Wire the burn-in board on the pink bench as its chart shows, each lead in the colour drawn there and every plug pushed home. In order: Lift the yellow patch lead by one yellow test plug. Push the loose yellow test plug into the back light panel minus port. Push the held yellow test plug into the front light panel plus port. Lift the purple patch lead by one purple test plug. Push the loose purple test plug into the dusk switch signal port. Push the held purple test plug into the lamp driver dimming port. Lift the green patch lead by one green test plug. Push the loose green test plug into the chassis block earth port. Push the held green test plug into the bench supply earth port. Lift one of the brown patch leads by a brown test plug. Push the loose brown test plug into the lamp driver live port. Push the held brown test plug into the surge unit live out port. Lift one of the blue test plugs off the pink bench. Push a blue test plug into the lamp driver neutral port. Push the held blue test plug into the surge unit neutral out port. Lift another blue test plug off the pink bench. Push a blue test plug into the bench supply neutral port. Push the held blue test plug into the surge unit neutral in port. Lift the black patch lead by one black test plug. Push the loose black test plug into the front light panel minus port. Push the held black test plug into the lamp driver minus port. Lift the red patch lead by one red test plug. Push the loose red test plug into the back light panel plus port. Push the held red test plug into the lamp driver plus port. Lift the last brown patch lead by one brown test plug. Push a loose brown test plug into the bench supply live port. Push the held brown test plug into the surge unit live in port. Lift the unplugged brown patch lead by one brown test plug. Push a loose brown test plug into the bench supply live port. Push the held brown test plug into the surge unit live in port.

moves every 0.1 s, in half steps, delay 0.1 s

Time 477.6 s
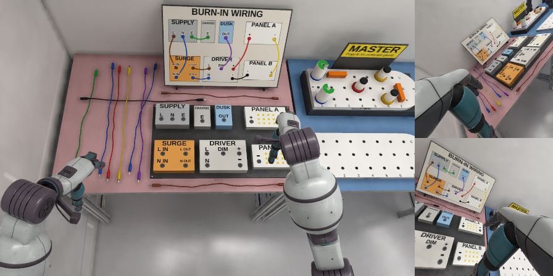C565 R577731354501600500532500595119t521486652i530630654m506630655e612745248 L431736315501600500468500405109t521514652i527371653m505398650e391747204

Lm503533450
hold
hold
R500500500
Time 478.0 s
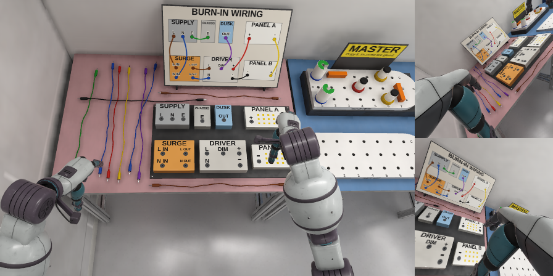C565 R577731354501600500532500595119t521486652i530630654m506630655e612745249 L431736315501600500468500405085t521514652i522371653m508446595e391747204

Lm500500499
hold
hold
Ri501500500m501500500
Ri503500500m502500500
Ri503500500m503500500
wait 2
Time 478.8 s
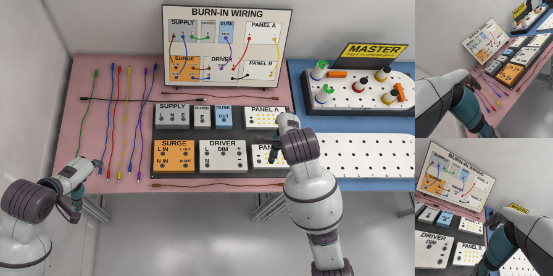C565 R577731354501600500532500595119t521486652i532629654m508630655e612745248 L431736315501600500468500405085t521514652i522371653m508446593e391746204

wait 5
L502500502
L506500502
L512502503498500498500
L516502505
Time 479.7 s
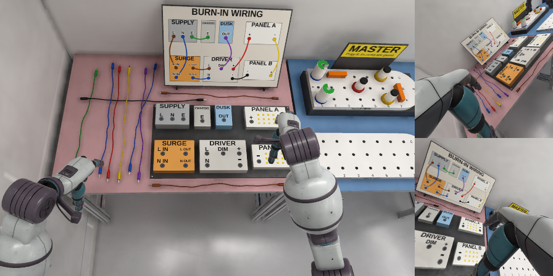C565 R577731354501600500532500595119t521486652i533629654m509630655e612745248 L432736316501600500468500405085t521514652i522371653m508446593e391746204

L520502505498500496500
L524502508498500496500e507506517
L530502508496500494500e511508521
L535502510496498494500e510506523
